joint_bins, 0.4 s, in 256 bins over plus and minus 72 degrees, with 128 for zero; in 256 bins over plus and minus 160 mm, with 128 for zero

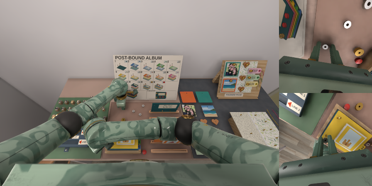R joints 42 -10 -91 89 70 -111 87, 238 152 898, 10 10 -99, 71 -71 0, 14. L joints 41 5 -50 52 60 -94 -28, 484 106 798, 0 1 -100, -100 0 0, 28. Torso joints 445. Base. Head 0 54. Camera 107 0 1473, 58 0 -81, 0 -100 0

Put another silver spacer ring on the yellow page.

128 128 128 128 128 128 128 0 128 128 128 127 128 128 128 0 128 128 128 128 128 128
